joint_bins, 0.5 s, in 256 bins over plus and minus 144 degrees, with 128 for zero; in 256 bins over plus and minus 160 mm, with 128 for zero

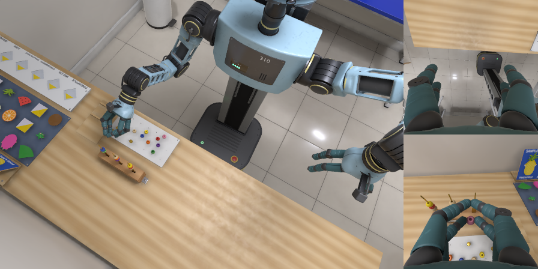R joints 2 15 13 129 15 -78 94, 531 -345 188, 82 -9 -57, -11 -99 0, 0, tips 19 -6 130, 19 7 130, -19 14 131, -19 -15 131. L joints 164 53 -137 89 128 -110 116, 404 341 456, 0 0 -100, 0 -100 0, 112, tips 19 66 131, 19 -66 131, -19 -66 131, -19 66 131. Torso joints 708. Base. Camera 716 68 1078, -36 -12 -93, -47 88 6

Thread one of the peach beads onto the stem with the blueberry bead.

134 130 127 122 129 128 126 0 128 128 128 128 128 128 128 128 128 128 128 128 128 128 128 128 128 128 128 255 128 128 128 128 128 128 128 128 128 128 128 128 128 128 128 128
